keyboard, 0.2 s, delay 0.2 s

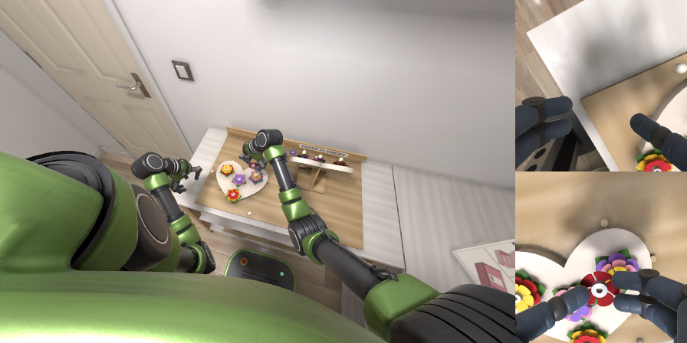R -20 708 453, 1 100 0, 92 -1 -40, 20, tips 0 -19 130, 12 18 131, -12 18 131. L -301 700 353, 0 100 0, 72 0 69, 53, tips 0 36 133, 12 -34 134, -12 -35 135. Base. Camera 811, 0 86 51, 100 0 0

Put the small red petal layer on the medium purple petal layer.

R> a24 f10 s19 e1 x15
